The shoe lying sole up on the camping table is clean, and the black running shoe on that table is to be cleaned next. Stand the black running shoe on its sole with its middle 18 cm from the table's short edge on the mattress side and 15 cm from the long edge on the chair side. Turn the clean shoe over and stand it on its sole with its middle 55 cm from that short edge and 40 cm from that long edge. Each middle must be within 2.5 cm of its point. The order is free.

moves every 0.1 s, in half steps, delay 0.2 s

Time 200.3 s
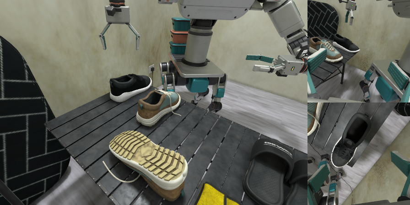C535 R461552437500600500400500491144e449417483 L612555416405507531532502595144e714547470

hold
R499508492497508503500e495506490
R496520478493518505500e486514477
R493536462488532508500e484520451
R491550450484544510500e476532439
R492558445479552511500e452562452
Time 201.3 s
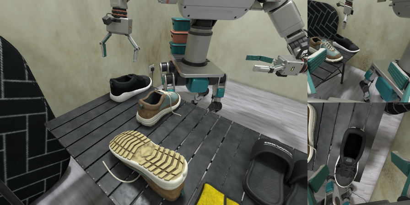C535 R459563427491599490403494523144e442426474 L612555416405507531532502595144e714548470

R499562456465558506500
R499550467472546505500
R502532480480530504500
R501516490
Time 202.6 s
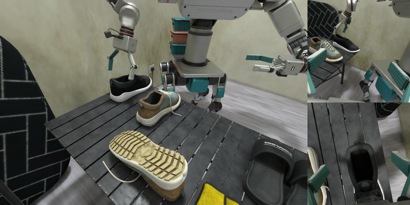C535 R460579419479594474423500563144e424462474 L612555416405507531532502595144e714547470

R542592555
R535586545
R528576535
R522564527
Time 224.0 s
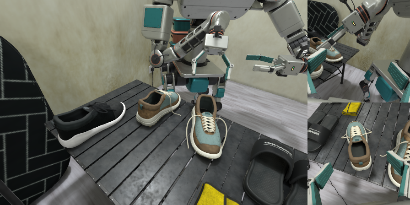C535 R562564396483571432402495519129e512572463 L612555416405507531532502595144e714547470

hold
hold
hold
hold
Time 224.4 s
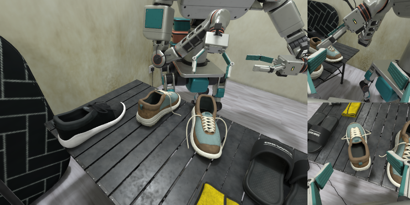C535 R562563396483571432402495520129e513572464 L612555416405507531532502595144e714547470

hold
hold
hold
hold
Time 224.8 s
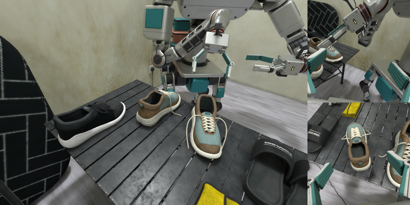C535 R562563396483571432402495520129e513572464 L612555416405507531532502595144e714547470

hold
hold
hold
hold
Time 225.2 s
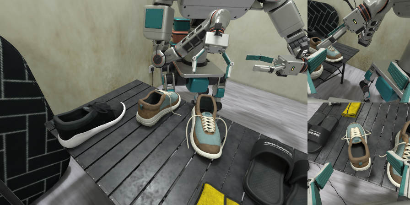C535 R562563396483571432402495520129e513572464 L612555416405507531532502595144e714547470

done
